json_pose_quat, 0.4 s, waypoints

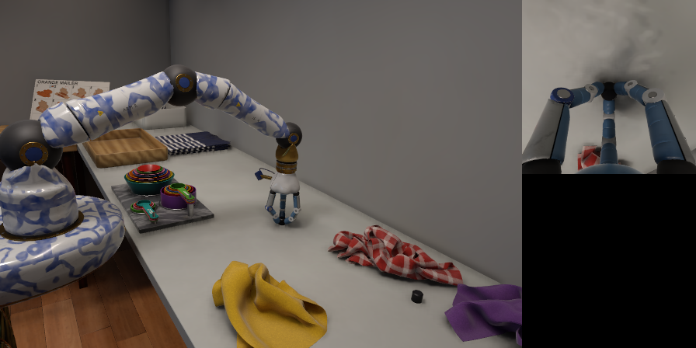R 667 -44 20, -1 0 -100, 100 -7 -1, 16, tips 0 -16 146, 14 8 146, -14 8 146. Base. Camera 67 -857 503, 51 80 -33, 85 -52 4
{"arm": {"position": [0.667, -0.044, 0.020], "rotation": [0.003, -0.731, -0.682, 0.002], "gripper": 0.016, "thumb": [0.000, -0.016, 0.146], "index": [0.014, 0.008, 0.146], "middle": [-0.014, 0.008, 0.146]}, "base": [0.000, 0.000, 0.000]}

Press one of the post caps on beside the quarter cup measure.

{"arm": {"position": [0.668, -0.044, 0.032], "rotation": [0.002, -0.731, -0.682, 0.002], "gripper": 0.001, "thumb": [0.000, -0.002, 0.138], "index": [-0.004, -0.002, 0.135], "middle": [0.005, -0.003, 0.135]}}
